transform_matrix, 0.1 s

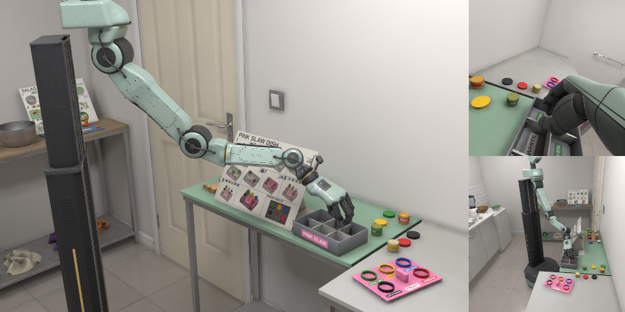R 806 -294 83, 34 0 -94, 44 -88 16, 12, tips 19 41 148, 31 72 150, 9 72 150, -13 50 74. Base. Camera 219 -1857 891, 13 93 -33, 99 -15 -4
matrix: 0.831 0.438 0.342 0.806 0.466 -0.885 0.001 -0.294 0.303 0.159 -0.940 0.083; gripper: 0.012; thumb: 0.019 0.041 0.148; index: 0.031 0.072 0.150; middle: 0.009 0.072 0.150; ring: -0.013 0.050 0.074
base: 0.000 0.000 0.000

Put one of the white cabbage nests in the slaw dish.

matrix: 0.831 0.439 0.341 0.806 0.466 -0.885 0.003 -0.293 0.303 0.157 -0.940 0.104; thumb: 0.019 0.041 0.149; middle: 0.008 0.072 0.149; ring: -0.013 0.048 0.079
